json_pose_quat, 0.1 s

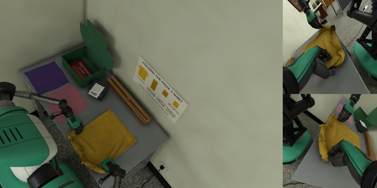R 339 -182 45, 0 -9 -100, 8 99 -9, 0, tips 13 50 120, 19 57 126, 3 52 123, -13 50 122, -28 52 109. L 331 172 22, 1 -8 -100, -9 99 -8, 38, tips 15 -21 124, 21 -73 125, 4 -74 126, -13 -74 122, -27 -75 109. Base. Camera 45 -425 1534, 48 31 -82, 74 -64 19
{"right": {"position": [0.339, -0.182, 0.045], "rotation": [0.000, -0.042, -0.998, 0.046], "gripper": 0.000, "thumb": [0.013, 0.050, 0.120], "index": [0.019, 0.057, 0.126], "middle": [0.003, 0.052, 0.123], "ring": [-0.013, 0.050, 0.122], "little": [-0.028, 0.052, 0.109]}, "left": {"position": [0.331, 0.172, 0.022], "rotation": [0.002, -0.047, 0.998, -0.041], "gripper": 0.038, "thumb": [0.015, -0.021, 0.124], "index": [0.021, -0.073, 0.125], "middle": [0.004, -0.074, 0.126], "ring": [-0.013, -0.074, 0.122], "little": [-0.027, -0.075, 0.109]}, "base": [0.000, 0.000, 0.000]}

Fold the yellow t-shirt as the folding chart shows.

{"right": {"thumb": [0.019, 0.071, 0.109], "index": [0.020, 0.038, 0.118], "middle": [0.004, 0.047, 0.121]}, "left": {"position": [0.331, 0.172, 0.019], "rotation": [0.003, -0.047, 0.998, -0.040], "thumb": [0.015, -0.020, 0.125], "index": [0.021, -0.073, 0.126], "middle": [0.004, -0.073, 0.125], "little": [-0.027, -0.076, 0.109]}}
